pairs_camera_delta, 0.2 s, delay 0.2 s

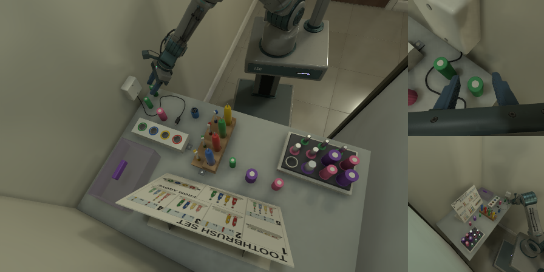R -230 -214 928, -56 55 62, -33 -84 44, 49. Camera 775, -11 -42 -90

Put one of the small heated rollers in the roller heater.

position x=+1 y=+4 z=+9 rotation rx=+0.0 ry=-0.1 rz=+0.0
